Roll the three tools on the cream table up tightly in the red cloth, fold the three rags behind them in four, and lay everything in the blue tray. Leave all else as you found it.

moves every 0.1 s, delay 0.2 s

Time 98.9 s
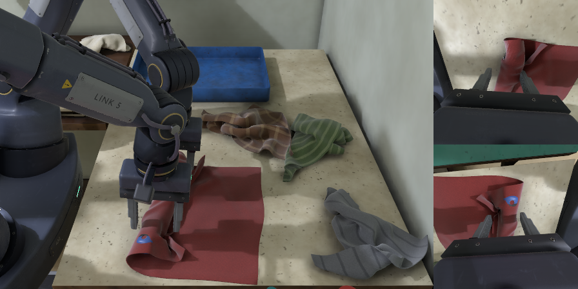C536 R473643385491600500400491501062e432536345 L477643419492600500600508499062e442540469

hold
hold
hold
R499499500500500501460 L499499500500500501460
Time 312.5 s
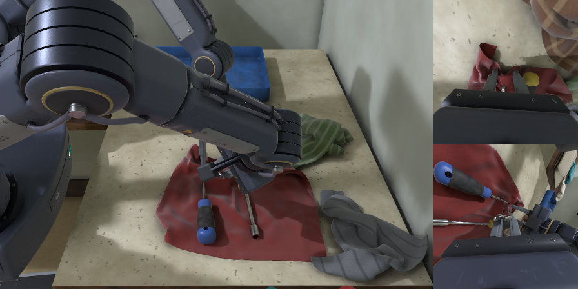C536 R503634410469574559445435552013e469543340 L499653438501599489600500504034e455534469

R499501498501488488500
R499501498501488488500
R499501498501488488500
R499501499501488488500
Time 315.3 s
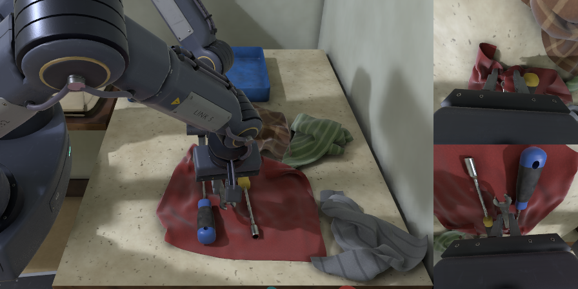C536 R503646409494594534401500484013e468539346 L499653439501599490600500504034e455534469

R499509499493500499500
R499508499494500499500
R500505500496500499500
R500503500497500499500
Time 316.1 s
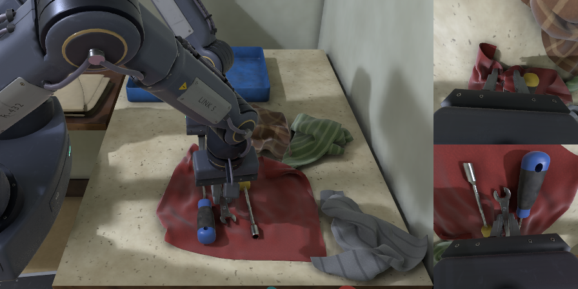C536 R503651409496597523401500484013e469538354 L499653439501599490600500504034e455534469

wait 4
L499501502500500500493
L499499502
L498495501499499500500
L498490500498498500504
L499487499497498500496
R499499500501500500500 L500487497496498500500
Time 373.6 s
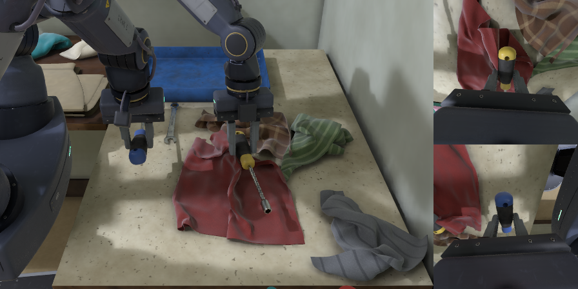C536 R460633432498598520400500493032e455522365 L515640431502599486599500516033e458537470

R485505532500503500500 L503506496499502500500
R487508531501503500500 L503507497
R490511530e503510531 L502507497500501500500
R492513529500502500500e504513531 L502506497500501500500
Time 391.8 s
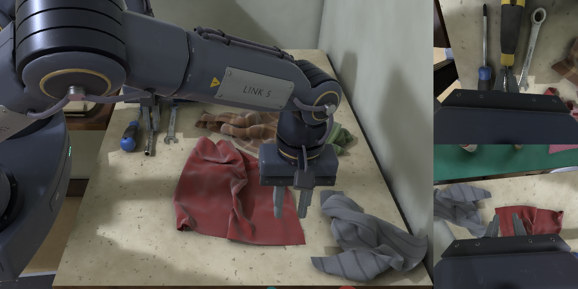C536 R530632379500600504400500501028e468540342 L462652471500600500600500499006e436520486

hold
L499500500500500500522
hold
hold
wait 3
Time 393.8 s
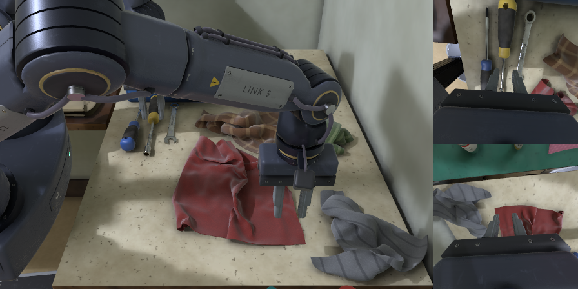C536 R530632379500600504400500501028e468540342 L465641469500600500600500499028e428516488

L525484482
L525483482
L525484481
L524484482
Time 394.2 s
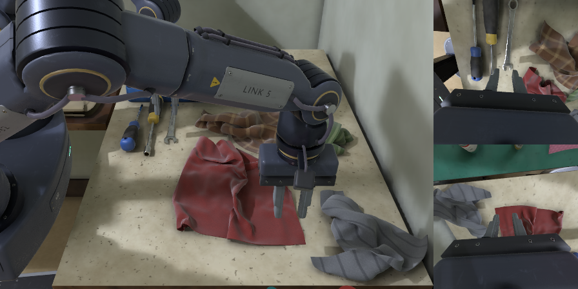C536 R531632379500600504400500501028e468540342 L475634462500600500600500499028e430516485

L526485481
L526487482
L528491481499500499500
L530496481
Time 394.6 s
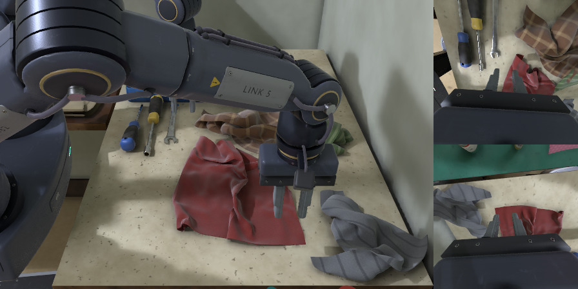C536 R530632379500600504400500501028e468540342 L485628454500600500600500499028e434518482

L531499481498500500500
L532501481498500500500
L532502481
L531503481498501499500
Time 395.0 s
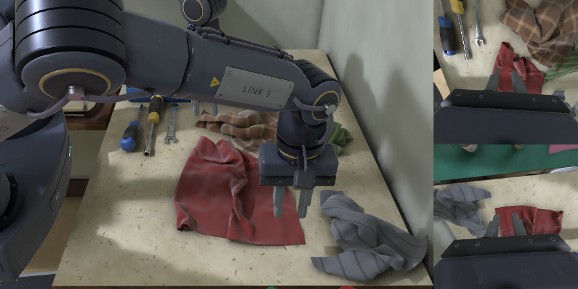C536 R531632379500600504400500501028e468540342 L498627446500600498600500499028e443523477

L529502482
L527502484498500500500
L519501488
L511501493
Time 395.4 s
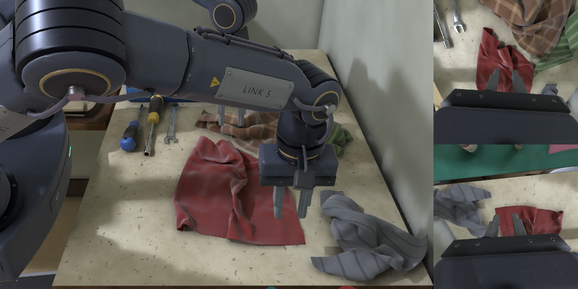C536 R531632379500600504400500501028e468540342 L511628438500600496600500499028e452531472

L505500496
hold
hold
hold
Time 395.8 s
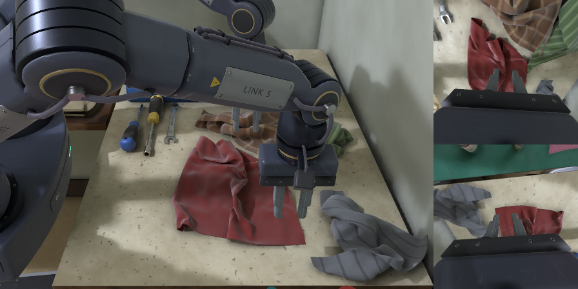C536 R530632379500600504400500501028e468540342 L516629435499600495600501499028e454533470

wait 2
L499499501
hold
L499499501
L499499501
hold
R499499500500500500503 L499499501500500499506
L499500500500499499500
R499500501 L499500500500497500500
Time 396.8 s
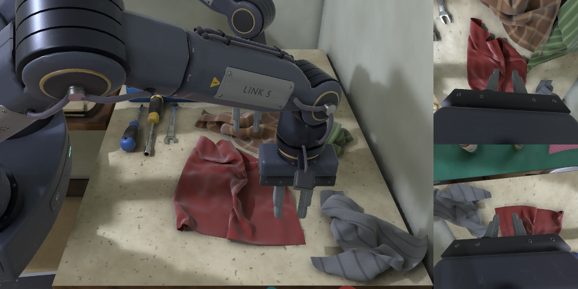C536 R531632379500600504400500501028e468540342 L516628436500600495600500499028e454533471

R500501502 L500502500500493501500
R500502503499499500495 L501503500500489500500
R501503503 L501504500500487500500
R500504503 L501505500500485500500
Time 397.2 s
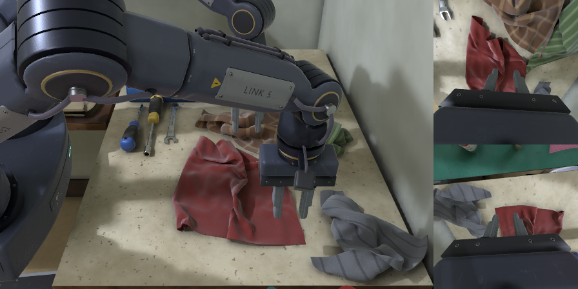C536 R531632380500600504400500500031e468541343 L516629436500600495600500508034e454533470

R501504503500500500506 L501505500501484500500
R501504504499499500500 L501505500501483500500
R501504504 L501505499500483500500
R500504504 L502506500500483501500
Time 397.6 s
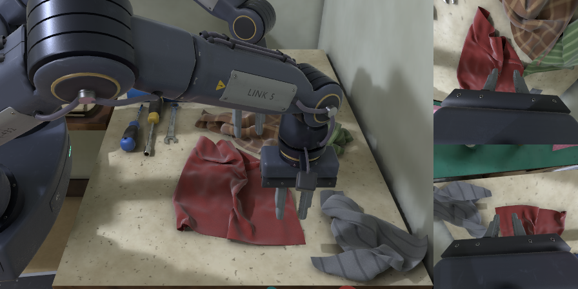C536 R532634381500600503400500499026e470542344 L517632435501600496595500530034e455533467

R501504503 L502505500501484501500
R501504503499499499500 L501505500501484500500
R501504503 L501505499501484500500
R500504503499499500500 L501505500500483500500
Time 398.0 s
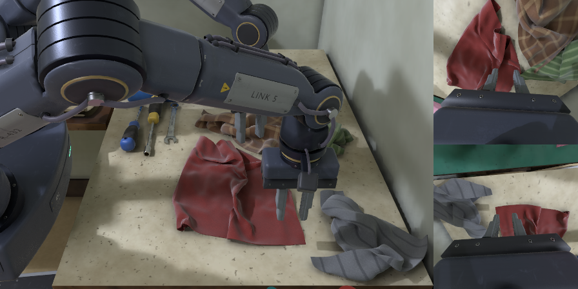C536 R532637382500600502400500498027e471544345 L518634435501600497585501552034e456535464

R501504503 L501505500500483500500
R501504504499499500500 L501506500501484500500
R501504504 L501506500501484500500
R501504503 L501505500500483500500
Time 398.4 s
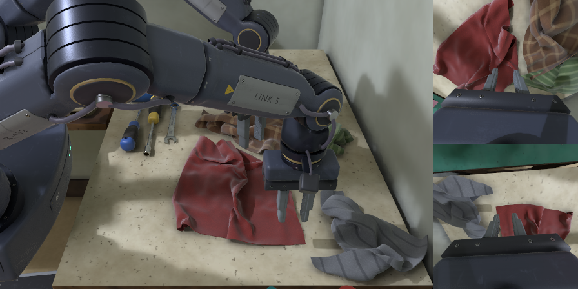C536 R533639383500600501400500497027e472545347 L519637435501600498571500571034e457536461

R501504503 L501505500500483500500
R501504504499499500500 L501505500501483501500
R500504503 L500506500501483501500
R500505503 L500506500500483500500
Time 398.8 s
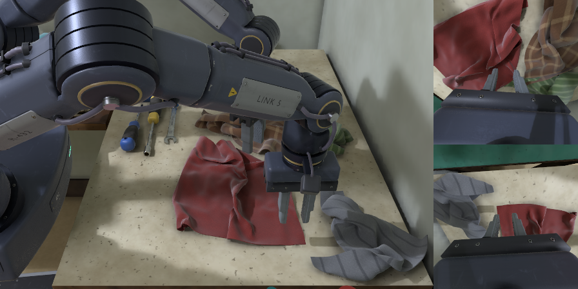C536 R534641384500600500400500497027e474547348 L520639435501600499552500586034e457537458

R500505502 L500506500500482499500
R500505502 L499505500500482500500
R500505501 L499505500500482500500
R500505501 L500506500499482500500
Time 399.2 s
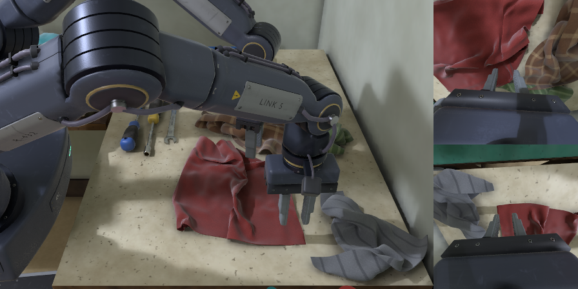C536 R534643385500600500400500496027e475548349 L520642435500600500529500596034e458538455

R500505502 L500506500500482500500
R501505502 L500506500500482500500
R500506502 L499506500500483500500
R500507501 L499507501500485500500
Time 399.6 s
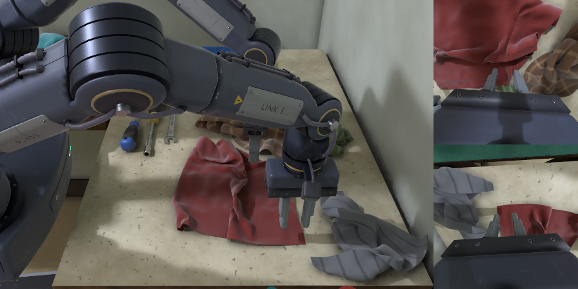C536 R535645386500600500400500496027e476550350 L520644434500600500503500600034e459540452

R499508501 L499509500500490500500
R500509501 L499511500500493499500
R499509501 L499511500
R499509500 L498510501500499500500
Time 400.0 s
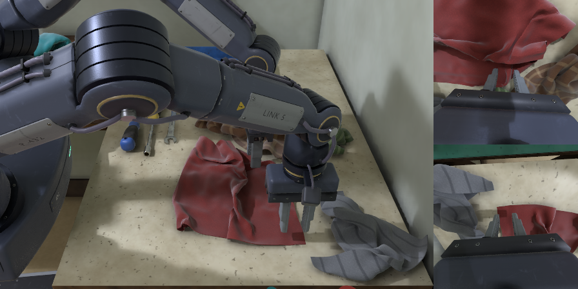C536 R535649386500600500400500496027e477552351 L520648434501600500487500599034e460542450

R499507500 L499508501
R499504500 L499505500
R499501501 L499502500
L499500500
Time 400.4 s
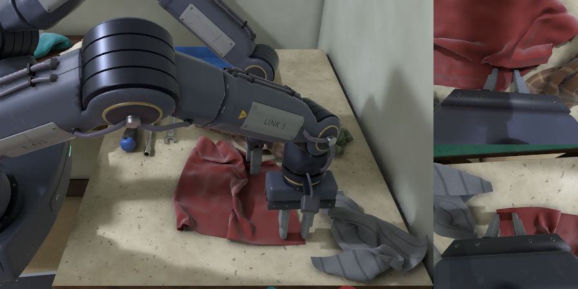C536 R535652386500600500400500496027e478553351 L520652434500600500486500599034e461544450

hold
hold
L499499502500500500493
L499500503
L499500503
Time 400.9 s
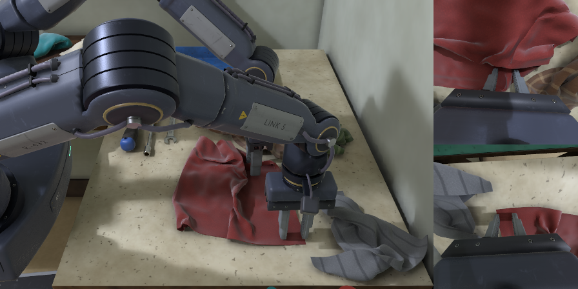C536 R535652386500600500400500496027e478553351 L520652434500600500486500599034e461544450

L499500501500500500504
L499499501500500500504
L499499501500500500504
L499499501500500500504
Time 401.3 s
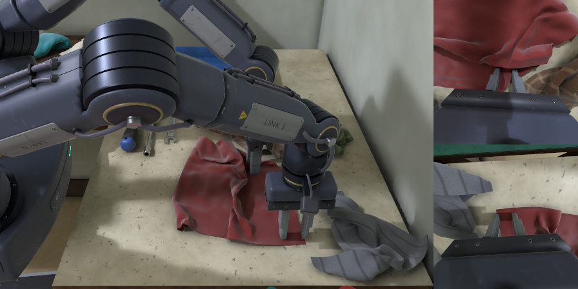C536 R535652386500600500400500496027e478553351 L520653435500600500486500599028e461544450

hold
L499499500500500499493
hold
hold
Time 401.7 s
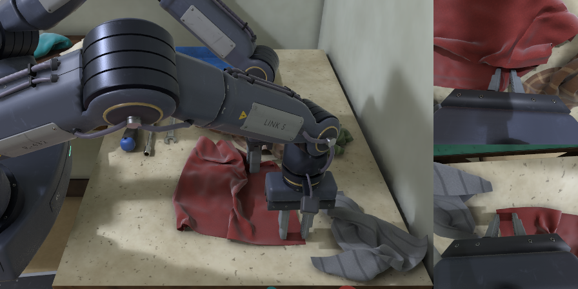C536 R535652386500600500400500496027e478553351 L520653435500600500486500599022e461544450

L499500500499500500495
hold
L499499500500500500497
hold
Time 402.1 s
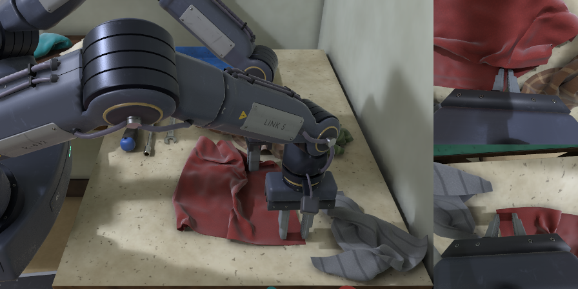C536 R535652386500600500400500496027e478553351 L520653435501600499486501599009e461544451

hold
hold
L499500501500500500497
R499500500
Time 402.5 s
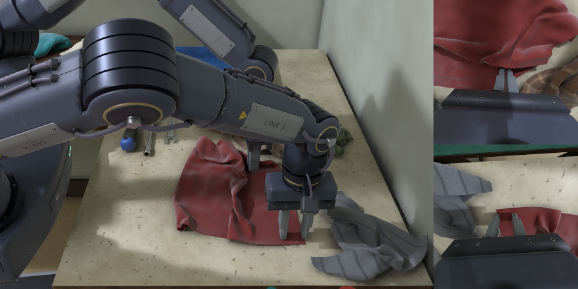C536 R535652386500600500400500496027e478553351 L520652435501600500486500599002e461543450

R499502500
R499503500
R499503500
R499503500 L500499500500500500504
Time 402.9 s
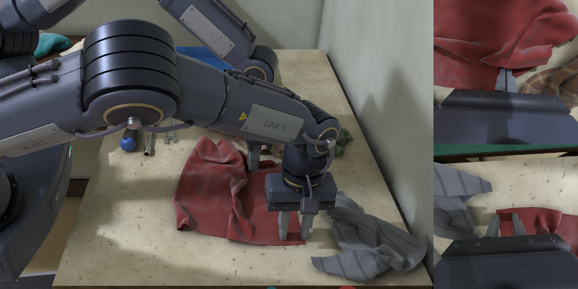C536 R535653386500600500400500496027e478554351 L520653435501600500486500599002e461544450

hold
hold
L499500501
hold
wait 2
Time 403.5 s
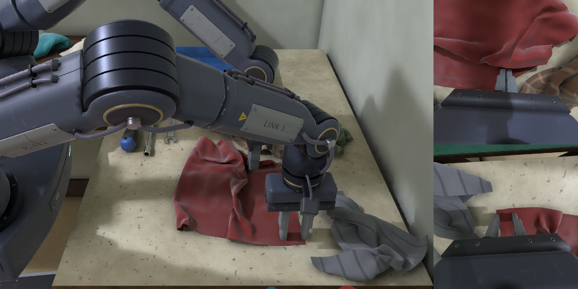C536 R535653386500600500400500496027e478554351 L520653435501600500486500599002e461544450

hold
hold
R499503500500500500493
hold
R499502500
R498502500500500500504
R498502500500500500493
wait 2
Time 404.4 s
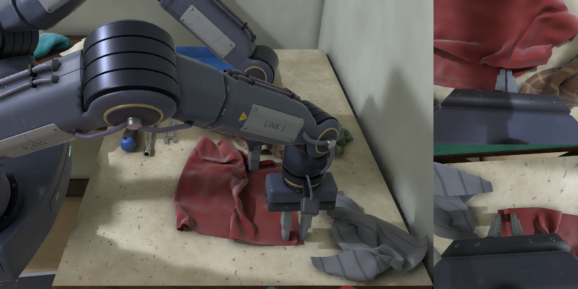C536 R535653386500600500400500496021e478554351 L520653435500600500486500599002e461544450

R498503500500500500504
R498503500500500500495
hold
R499502500500500501495
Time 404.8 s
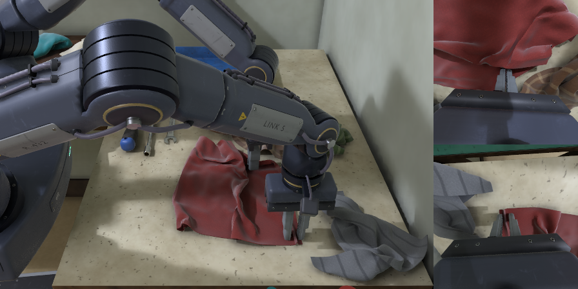C536 R535653386501600500400501496013e478554351 L520652435501600500486500599002e461544450

hold
R498503500500500500497
hold
R498503500500500500497
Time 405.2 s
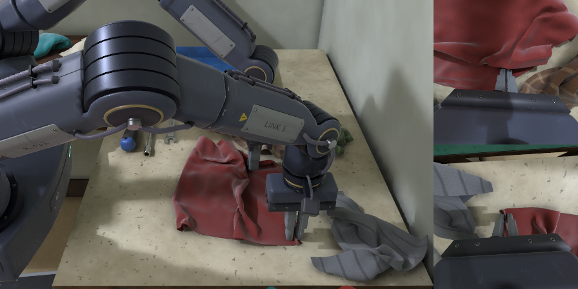C536 R535653386500600500400500496002e478554351 L520653435500600500486500599002e461544450

hold
R498502500
R498502500500500500504
R498503500
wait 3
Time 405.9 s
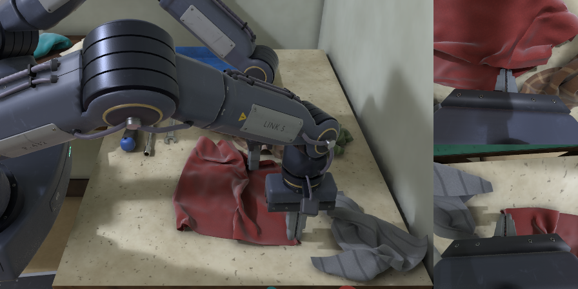C536 R535653386501600500400501496002e478554351 L520653435500600500486500599002e461544450

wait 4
R498502500
hold
hold
R498501501 L499498500
R498498501 L500496500500501500500
R497494500499499501500 L500492500500502500500
R497489500 L501488500500503500500
R498485501 L501486500500504500500
R498484501 L502485500500505500500
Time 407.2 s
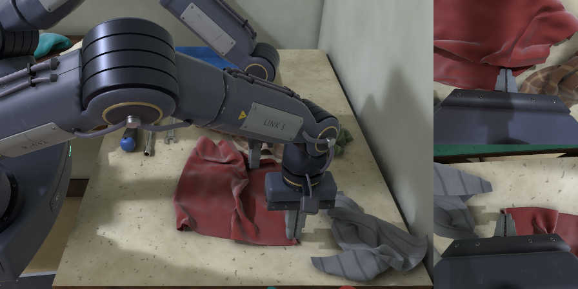C536 R535650386500600499400500495002e477552351 L521649435500600500489500599002e460543451

R497485500 L502486501500508500500
R497486499 L503487502500511500500
R497487500 L503488503500512500500
R497488500 L503488504500513500500
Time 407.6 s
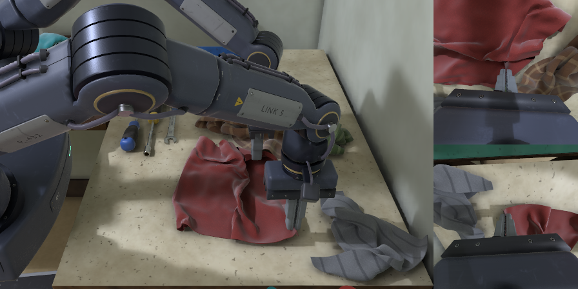C536 R534645386500600500400500495002e475549350 L522644435500600500499500600002e459541452

R497488500 L502488504500514500500
R497488499 L503488504500514500500
R497488500 L503488503500514500500
R497489500 L503489503500514500500
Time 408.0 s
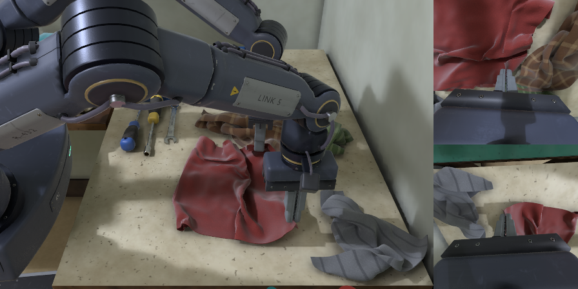C536 R533640386500600499400500495002e474546350 L523640437500600500518500598002e459539455

R497490500 L503490503500513500500
R497491500 L502491503500511500500
R498493500 L501493502500508500500
R499495500 L500496502500505500500
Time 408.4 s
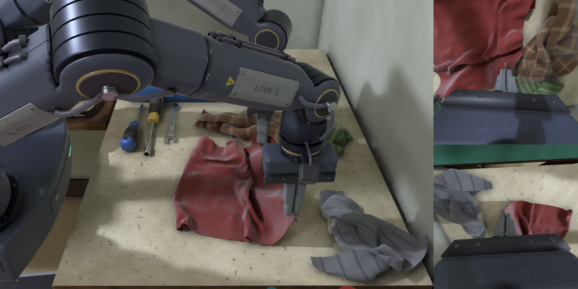C536 R532637386500600500400500495002e472544349 L525636438500600500535500593002e459539458

R499497500
hold
L499499500
hold
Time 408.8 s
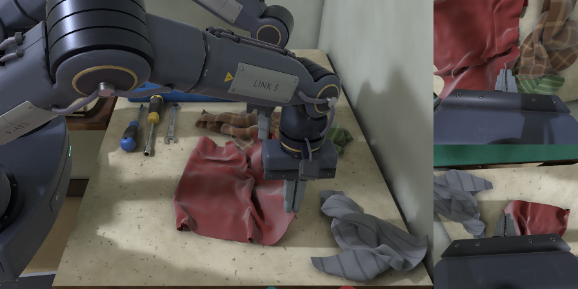C536 R532635386500600500400500495002e472543349 L525635438500600500540500592002e459539458

hold
R498497500 L499497500500502500500
R498494500 L498494501500504500500
R496488499500501500500 L497488501500508499500
R495484499 L496484502500511500500
R493479498500501500500 L496480502500514500500e494492503
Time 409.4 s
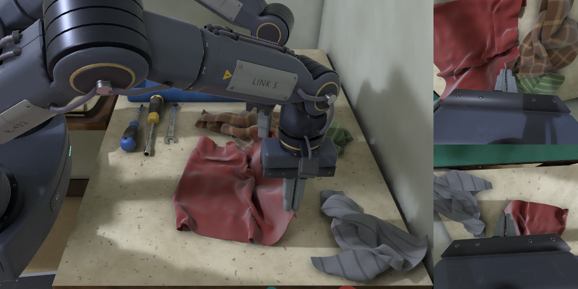C536 R532633385499600500400499496002e471542349 L525633438500600500545500589002e458538459

R492477498500501500500 L496478503500515500500
R492476498500502500500 L496476503500516500500
R492476498500502500500 L495476503500517500500
R493476497500502500500 L496476503500517500500
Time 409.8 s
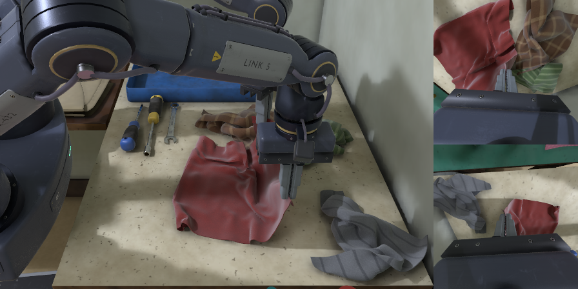C536 R529624385500600500400500498002e467537347 L524624439500600500562500578002e455533461

R492475497 L495476503500517500500
R491475497500501500500 L495476502500517500500
R490474497500501499500 L493475502500517499500
R487473497 L490473501501516499500
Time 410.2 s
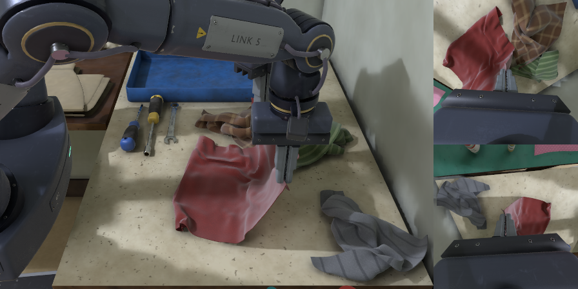C536 R526615383500600500400500500002e462532346 L522614440500600500579500561002e452530464

R484472496500501498500 L487472500501516498500
R482471496 L485472498501516498500
R481470495500500497500 L484471497501516497500
R480470495500500497500 L483470498501516497500
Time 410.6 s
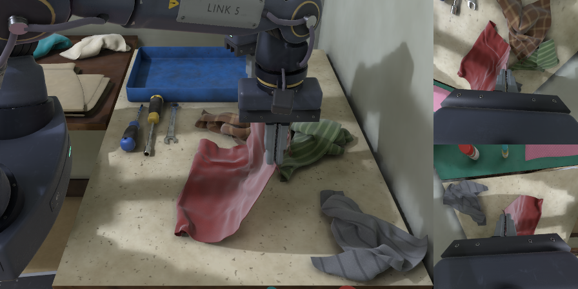C536 R521604382502600500400502501002e454525343 L518603440503600501591497541002e445524467

R480470495500500497500 L483470498501516498500
R480471496500500498500 L483471498501516498500
R480471496500500498500 L484471498501516498500
R480470495500500497500 L483470498500515497500
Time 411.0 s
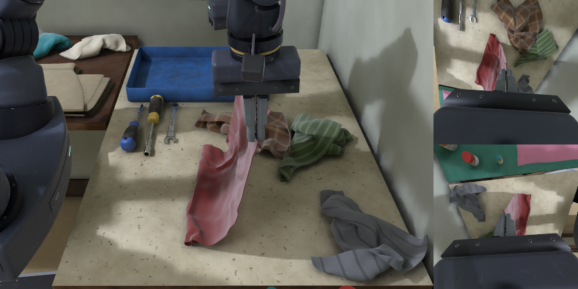C536 R513592380506600500400506501002e442518341 L511591439507600501598493519002e437518471

R480469495500500497500 L483469497500512497500
R481469495500500496500 L482469496500509496500
R482468494500500496500 L482468496501506496500
R481467494500500495500 L482468496501503495500
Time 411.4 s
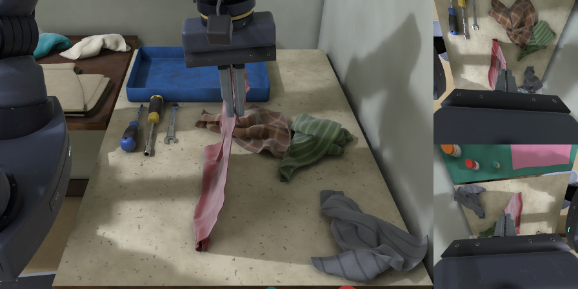C536 R505579378511599500401511501002e431513339 L505579438511599500599489502002e429513474

R481467495500500495500 L482468495500500495500
R482468495500500495500 L482468495500500495500
R483469494500500495500 L483469496500500495500
R484470495500500495500 L484470496500500495500
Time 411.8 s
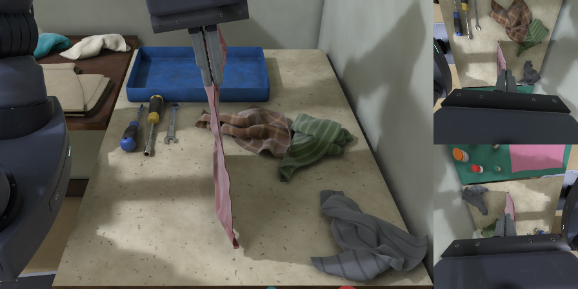C536 R498566375518598500402518501002e419510337 L498566436518598500598482499002e420510476

R485474496500500496500 L485474496500500496500
R489482497500500497500 L490482497500500497500
R494489498 L494489498
R497494500 L497495499500500499500
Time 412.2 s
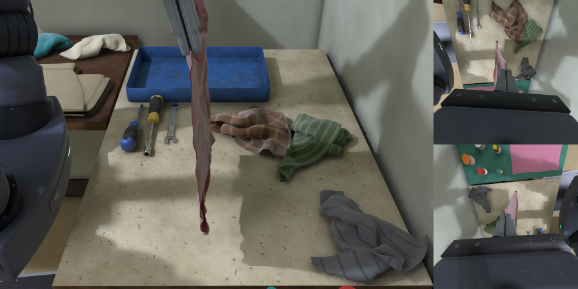C536 R492556373524597500403524501002e410509336 L492555434524597500597476499002e414508478

hold
hold
hold
hold
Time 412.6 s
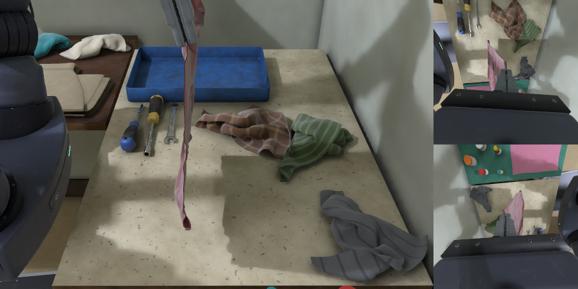C536 R492555373524597500403524501002e410509336 L492555434525597500597475499002e413508478

hold
hold
hold
hold
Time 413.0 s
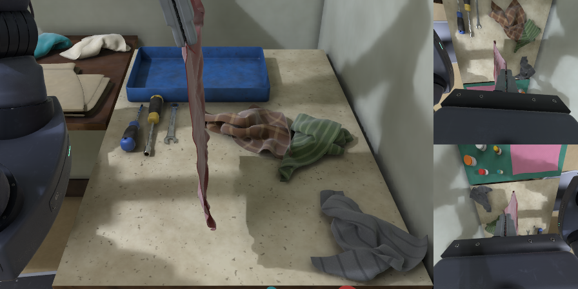C536 R492555373524597500403524501002e409509336 L492555434525597500597475499002e413508478

hold
hold
hold
hold
